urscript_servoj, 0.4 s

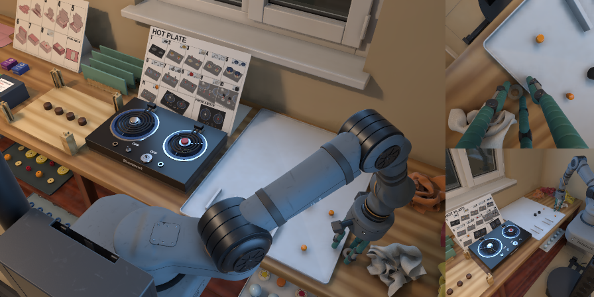R joints 68 -34 59 96 4 35 -54, 449 -329 17, 0 13 -99, 1 99 13, 45. Torso joints 830. Base. Camera -228 -316 982, 62 35 -70, 50 -87 1
servoj([1.1806, -0.5862, 1.0298, 1.6688, 0.0651, 0.6063, -0.9380])
rq_move(166)
set_torso([0.830])
set_base([0.000, 0.000, 0.0000])

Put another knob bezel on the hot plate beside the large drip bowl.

servoj([1.1799, -0.5892, 0.9638, 1.7041, 0.0459, 0.6402, -0.9316])
rq_move(180)
